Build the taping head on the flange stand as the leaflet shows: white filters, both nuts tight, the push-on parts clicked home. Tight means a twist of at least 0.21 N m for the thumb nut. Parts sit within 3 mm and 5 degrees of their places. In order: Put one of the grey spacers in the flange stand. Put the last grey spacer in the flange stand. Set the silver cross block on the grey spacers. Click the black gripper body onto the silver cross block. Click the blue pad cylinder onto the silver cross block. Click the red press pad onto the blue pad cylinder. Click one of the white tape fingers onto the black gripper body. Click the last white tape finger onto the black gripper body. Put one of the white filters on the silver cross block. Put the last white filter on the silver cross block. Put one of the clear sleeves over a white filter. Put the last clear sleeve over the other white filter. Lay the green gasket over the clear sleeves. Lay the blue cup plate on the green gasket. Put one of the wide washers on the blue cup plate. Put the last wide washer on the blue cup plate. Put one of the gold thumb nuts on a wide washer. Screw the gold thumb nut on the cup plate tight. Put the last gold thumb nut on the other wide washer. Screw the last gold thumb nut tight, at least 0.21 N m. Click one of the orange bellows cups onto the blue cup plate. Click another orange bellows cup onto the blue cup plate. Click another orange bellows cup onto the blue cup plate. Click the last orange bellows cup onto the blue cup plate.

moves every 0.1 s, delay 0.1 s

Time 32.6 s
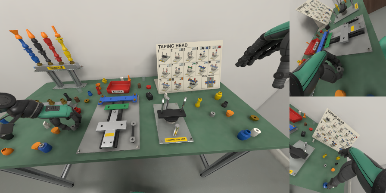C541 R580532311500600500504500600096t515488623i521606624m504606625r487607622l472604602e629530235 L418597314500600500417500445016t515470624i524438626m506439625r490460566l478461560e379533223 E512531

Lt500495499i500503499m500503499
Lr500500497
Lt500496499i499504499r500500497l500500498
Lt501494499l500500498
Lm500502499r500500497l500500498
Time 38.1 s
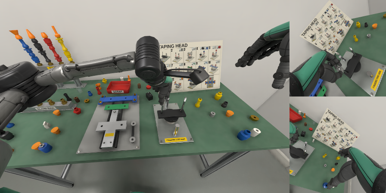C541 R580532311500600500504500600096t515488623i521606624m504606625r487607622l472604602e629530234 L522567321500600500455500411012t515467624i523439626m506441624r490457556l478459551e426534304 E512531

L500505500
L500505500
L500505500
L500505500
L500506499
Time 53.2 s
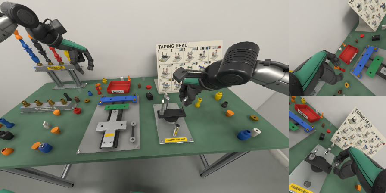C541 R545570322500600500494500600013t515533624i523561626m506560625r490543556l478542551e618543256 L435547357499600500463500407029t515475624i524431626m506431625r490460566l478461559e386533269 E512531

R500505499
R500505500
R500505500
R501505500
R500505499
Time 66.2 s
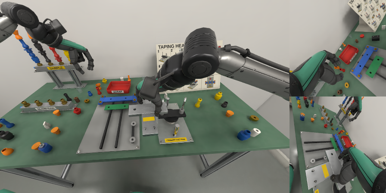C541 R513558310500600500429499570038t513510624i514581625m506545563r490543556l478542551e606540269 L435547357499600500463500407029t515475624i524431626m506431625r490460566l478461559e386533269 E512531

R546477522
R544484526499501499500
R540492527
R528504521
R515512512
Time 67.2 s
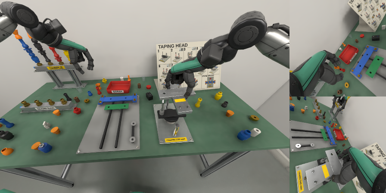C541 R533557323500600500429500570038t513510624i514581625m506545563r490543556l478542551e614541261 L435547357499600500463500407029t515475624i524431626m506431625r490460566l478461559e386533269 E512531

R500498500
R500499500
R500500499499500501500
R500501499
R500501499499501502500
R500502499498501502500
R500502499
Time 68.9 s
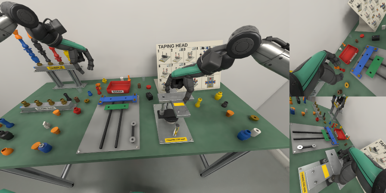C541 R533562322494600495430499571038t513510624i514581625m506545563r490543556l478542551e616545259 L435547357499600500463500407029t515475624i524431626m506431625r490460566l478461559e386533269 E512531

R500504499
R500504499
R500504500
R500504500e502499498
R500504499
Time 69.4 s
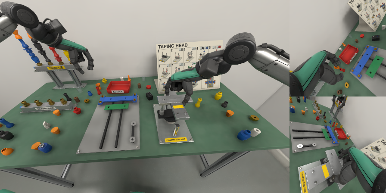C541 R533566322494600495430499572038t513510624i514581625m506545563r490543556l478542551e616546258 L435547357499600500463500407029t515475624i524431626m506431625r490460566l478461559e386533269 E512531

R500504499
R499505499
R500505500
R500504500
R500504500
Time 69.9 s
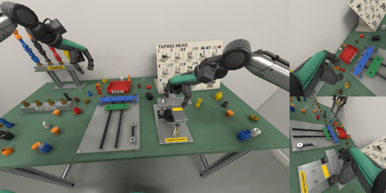C541 R533569322494600495430499572038t513510624i514581625m506545563r490543556l478542551e616547257 L435547357499600500463500407029t515475624i524431626m506431625r490460566l478461559e386533269 E512531

R500504499
R500504499
R500504499
R500504500
R500504500
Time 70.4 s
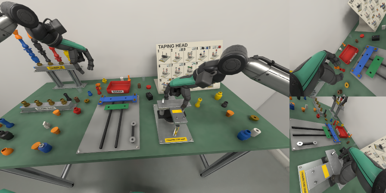C541 R533572322494600495430499572038t513510624i514581625m506545563r490543556l478542551e617548257 L435547357499600500463500407029t515475624i524431626m506431625r490460566l478461559e386533269 E512531

R500504499
R500505499
R500505499
R500504500
R500504500
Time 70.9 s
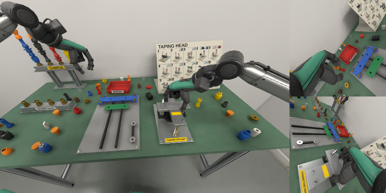C541 R533575322494600495430499572038t513510624i514581625m506545563r490543556l478542551e617550256 L435547357499600500463500407029t515475624i524431626m506431625r490460566l478461559e386533269 E512531

R500504500
R500504499
R500504499
R500505499
R500504499
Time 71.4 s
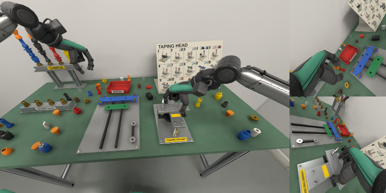C541 R533578322494600495430499572038t513510624i514581625m506545563r490543556l478542551e617551256 L435547357499600500463500407029t515475624i524431626m506431625r490460566l478461559e386533269 E512531

R500504500
R500503500
hold
R500499500
hold
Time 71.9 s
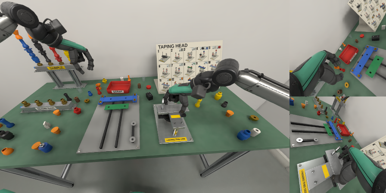C541 R533579322494600496430499572038t513510624i514581625m506545563r490543556l478542551e617551256 L435547357499600500463500407029t515475624i524431626m506431625r490460566l478461559e386534269 E512531

R500499500
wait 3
Rt502520498i503481497
Rt500501500i500499500
Rt500499500i500501500
Rt500499500i499501500
Rt500499500i500501500
Rt500498500i500502500
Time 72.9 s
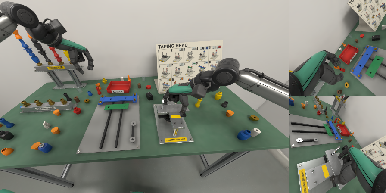C541 R533579322494600495430499572044t512506624i514585625m506545563r490543556l478542551e617551256 L435547357499600500463500407029t515475624i524431626m506431625r490460566l478461559e386533269 E512531

Rt501493500i500508500m500499504r500498504l501498502
Rt502490500i501513500m500499506l500499503
Rt502494500i501509500m500500506r500498507l501498506
Rt502498500i501503500m500500506r500500504l500499504
Rt501502500i500498500m500500506r500500504
Rl500500502
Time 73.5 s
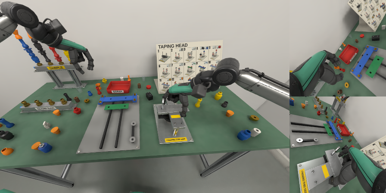C541 R533579322494600495430499572054t515500624i515594625m506544573r490541563l478540557e617551256 L435547357499600500463500407029t515475624i524431626m506431625r490460566l478461559e386533269 E512531

Ri500499500r500500502
Rr500500502
R500498500l501500501 L502499500t500503500i500497500m500497500
R500487500r500499501 L509498501500503500500t500509500i500492500m500491500
R500474500r500499501l500500501 L519497502500506500500t500510500i500490500m500490500
R500459500l500499501 L532504503500509500500i500493500
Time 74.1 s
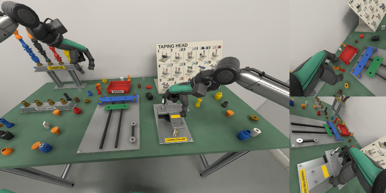C541 R533575322494600495430499572053t515500624i515593625m506544574r490541566l479540559e617549257 L438546358499600500461500408040t515480624i524426626m506425625r490460566l478461559e388533271 E512531

R503451499500501499500 L542513504500511500500
R519455496500506499500 L546519505500512500500
R537466492501511499500 L547521505500513500500
R549477488501514499500e524487466 L548522504500513499500
R554483486500515499500 L548523504500513499500
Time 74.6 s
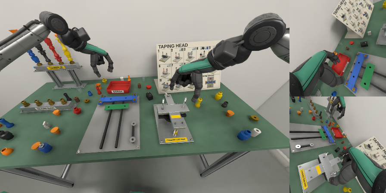C541 R544555320495600497438499579053t515500624i515593625m506544574r490540566l478539560e622541251 L460554360499600500442499418050t515486624i524421626m506420625r490460566l478461559e395536282 E512531

R555487486500515499500 L546524504500513500500
R555490487500515498500 L545526505500513500500e521507520
R555491487500514498500 L545526505500513499500e523507520
R556492487500514498500 L545526505500513499500e524508519
R556492487500515498500 L545527504501512499500
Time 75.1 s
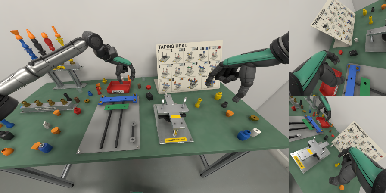C541 R573549313496600499462499592053t515500624i515593625m506544574r490540566l478539560e631537228 L484568363499600499425499434050t515486624i524421626m506420625r490460566l478461559e407541294 E512531

R556493487500515499500 L544527504501512499500
R556494487500514499500 L541527504500512500500
R556495487499514498500 L538526504500512500500
R554496487499514498500 L528523503501509499500
R551499488500514498500 L518518502501506499500
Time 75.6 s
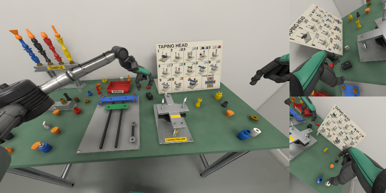C541 R605545306498600500490500599053t515500624i515593625m506544574r490540566l478539560e632534209 L507583365499600499412499453050t515486624i524421626m506420625r490460566l478461559e422547301 E512531

R540503490500511498500 L507510500500503500500
R527505493500508499500
R513504496500504499500 L499500500
hold
R500500500
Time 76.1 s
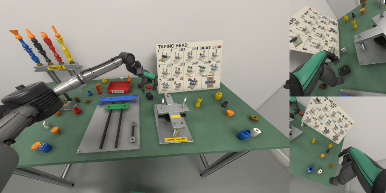C541 R618547303500600500502500600053t515500624i515593625m506544574r490540566l478539560e632532202 L509586365499600499410499456050t515486624i524421626m506420625r490460566l478461559e424548302 E512531

hold
L500501500
L500506500500502500500
L501512501500503500500
L501516501
L501516500500501500500
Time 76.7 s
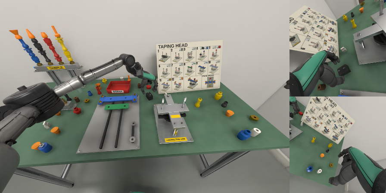C541 R618547303500600500502500600053t515500624i515593625m506544574r490540566l478539560e632532202 L509589366499600500409499458050t515486624i524421626m506420625r490460566l478461559e425550302 E512531

L500515500
L500513500
L500508500
hold
R500500500
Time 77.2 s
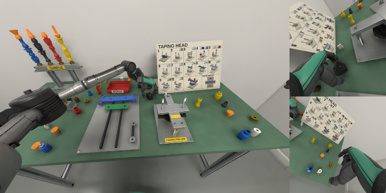C541 R618547303500600500502500600053t515500624i515593625m506544574r490540566l478539560e632532202 L510596366499600500409499458050t515486624i524421626m506420625r490460566l478461559e425552302 E512531

hold
Lt500496500i500503500m500503500
L499500499t500494500i500505500m500505500
L499501499i500506500m500505500
Lt500496500i500506500m500505500
Lt500497500i500506500m500505500
Lt500497500i500506500m500505500
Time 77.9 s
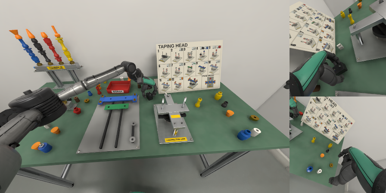C541 R618547303500600500502500600053t515500624i515593625m506544574r490540566l478539560e632532202 L509596366499600500409499458037t515480624i524428626m506427625r490460566l478461559e425552301 E512531

Lt500497500i500506500m500505500
Lt500496500i500506500m500505500
Lt500496500i500506500m500505500
Lt500496500i500507499m500505500
Lt500501500i500501499m500505500
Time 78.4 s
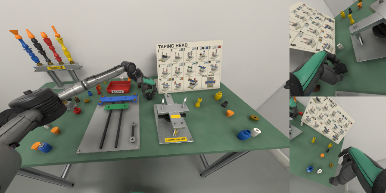C541 R618547303500600500502500600053t515500624i515593625m506544574r490540566l478539560e632532202 L509596366499600500409499458026t515476624i524436626m506434625r490460566l478461559e425552301 E512531

Lt501493499i499505499m500503499
Lt502478494i498510497m500508496r500500498l501500498
Lt504466488i497516495m499513494r500500497
Lt504464486i497518493m499515493l501499497
Li497520493m499516493r500500497
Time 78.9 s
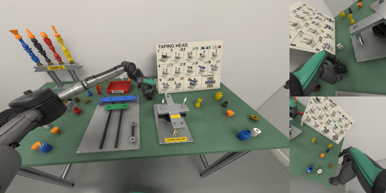C541 R618547303500600500502500600053t515500624i515593625m506544574r490540566l478539560e632532202 L509596366499600500409499458022t515474624i523437626m506436625r490460563l479460557e425552301 E512531

Lr500500497l501500498
L500498500l500500498
L500488499500498500500t504465486r500500497l500500498e497492500
L500475499500495500500e496487501
L502461495501489500500r500499497l500499498e494482501
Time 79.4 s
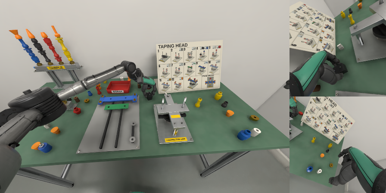C541 R618547303500600500502500600053t515500624i515593625m506544574r490540566l478539560e632532202 L509591366499600500411499455022t515474624i523437626m506436625r490460560l479460554e424549302 E512531

L504453490500484500500e493480500
L507450483500482500500e494478500
L509452476500481500500r500499498l500499498e496478500
L512457469501481500500
L514461464500481500500
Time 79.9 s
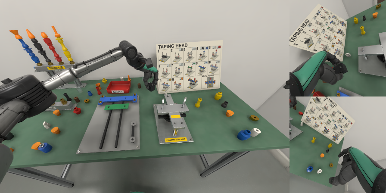C541 R618547303500600500502500600053t515500624i515593625m506544574r490540566l478539560e632532202 L513569357500600500427500432022t515474624i523437626m506436625r490459557l478458552e421539302 E512531

L516466459500481500500r499498499
L517470457500481500500
L518475454500481500500
L519479452499481500500e525479507
L520484451499481500500e530478507
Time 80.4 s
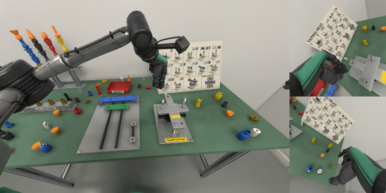C541 R618547303500600500502500600053t515500624i515593625m506544574r490540566l478539560e632533202 L521554335501600501454501411022t515474624i523437626m506436625r490457556l478458551e429530304 E512531

L520490450500481501500e536481507
L521499449500481501500e539477504
L520508451499481500500e538469499
L517522459499482500500e534466495
L512533469499483501500e530471493
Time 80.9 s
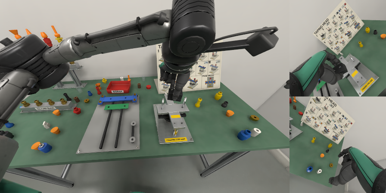C541 R618547303500600500502500600053t515500624i515593625m506544574r490540566l478539560e632532202 L531553309501600501487501401022t515474624i523437626m506436625r490457556l478458551e447515305 E512531

L506532483499486500500e523479493
L502525493500490500500e516493497
L500514498500495500500e508501500
Le501502501
L500500500
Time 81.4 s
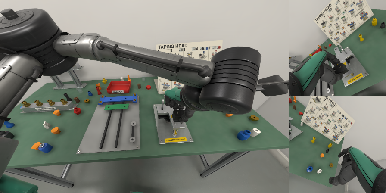C541 R618547303500600500502500600053t515500624i515593625m506544574r490540566l478539560e632532202 L534567303500600501506501400022t515474624i523437626m506436625r490457556l478458551e454511304 E512531

hold
hold
hold
L500501500
L500503500500499500500
L501505500
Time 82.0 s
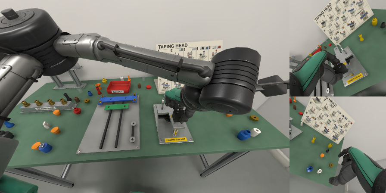C541 R618547303500600500502500600053t515500624i515593625m506544574r490540566l478539560e632532202 L534567303500600501506501400022t515474624i523437626m506436625r490457556l478458551e454511304 E512531

L501505500500499500500
L501505499
L500505499500499500500t503465486
L500505500
L500505500
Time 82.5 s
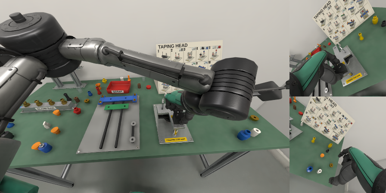C541 R618547303500600500502500600053t515500624i515593625m506544574r490540566l478539560e632532202 L534570303500600501508501400022t514474624i523437626m506436625r490457556l478458551e455513304 E512531

L500506500
L500506500
L500505500
L500505499
L500506500
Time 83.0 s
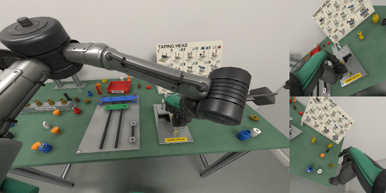C541 R618547303500600500502500600053t515500624i515593625m506544574r490540566l478539560e632532202 L535573303500600500508500400022t514474624i523437626m506436625r490457556l478458551e456514305 E512531

L500506500
L500506500
L500499500
hold
hold
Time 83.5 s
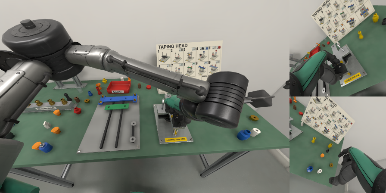C541 R618547303500600500502500600053t515500624i515593625m506544574r490540566l478539560e632532202 L535573303500600500508500400022t514474624i523438626m506436625r490457556l478458551e456515305 E512531

hold
hold
hold
L500503500t505463484i498520492m499517492
L500506500t505461483i497521491m499518491
L500508500t505461482
